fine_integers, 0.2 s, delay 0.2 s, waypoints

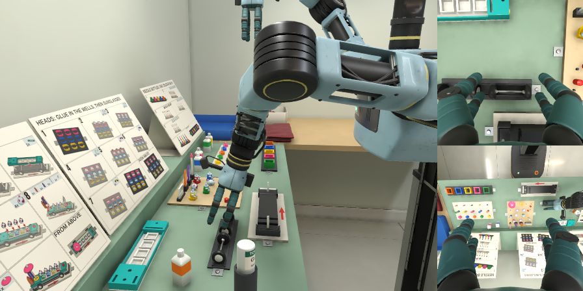R 412 -236 498, 0 0 -100, 0 100 0, 112, tips 19 -66 131, 19 66 131, -19 66 131, -19 -66 131. L 465 80 56, 31 0 -95, 2 -100 0, 90, tips 19 53 131, 19 -53 131, -19 -53 131, -19 53 131. Base. Camera 345 814 450, 16 -95 -28, -99 -16 -1
41166,-23611,49824,8,-31395,-24,11170,1860,-6584,13116,1857,6568,13122,-1857,6568,13122,-1857,-6569,13122,46460,8014,5637,-31019,-277,-4908,9013,1891,5325,13089,1857,-5308,13106,-1857,-5290,13116,-1857,5284,13130,0,0,0

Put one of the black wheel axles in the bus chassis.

41188,-23684,49797,4,-31397,-17,11170,1860,-6583,13117,1857,6567,13123,-1857,6567,13123,-1857,-6567,13123,46464,8017,3302,-30978,-230,-4926,9059,1887,5344,13086,1857,-5341,13101,-1857,-5326,13109,-1857,5320,13124,-19,4,-5
